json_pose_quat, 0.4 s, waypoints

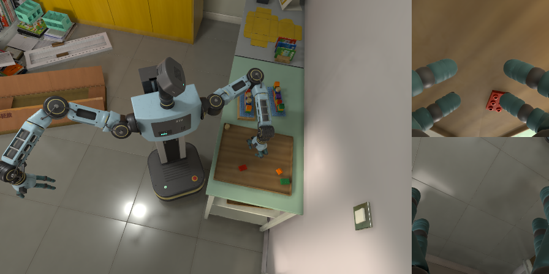R 215 -671 228, 0 0 -100, 0 100 0, 112, tips 19 -66 131, 19 66 131, -19 66 131, -19 -66 131. L 273 450 72, 1 -4 -100, 96 28 0, 37, tips 19 27 111, 19 -27 111, -19 -27 111, -19 27 111. Base. Camera 747 -87 1358, -44 19 -88, 31 95 5
{"right": {"position": [0.215, -0.671, 0.228], "rotation": [0.001, 0.000, -1.000, 0.000], "gripper": 0.112, "thumb": [0.019, -0.066, 0.131], "index": [0.019, 0.066, 0.131], "middle": [-0.019, 0.066, 0.131], "ring": [-0.019, -0.066, 0.131]}, "left": {"position": [0.273, 0.450, 0.072], "rotation": [0.014, 0.602, 0.798, -0.013], "gripper": 0.037, "thumb": [0.019, 0.027, 0.111], "index": [0.019, -0.027, 0.111], "middle": [-0.019, -0.027, 0.111], "ring": [-0.019, 0.027, 0.111]}, "base": [0.000, 0.000, 0.000]}

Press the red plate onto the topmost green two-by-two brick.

{"right": {"rotation": [0.001, 0.000, -1.000, -0.001]}, "left": {"position": [0.333, 0.374, 0.056], "rotation": [0.002, 0.687, 0.727, 0.001]}}
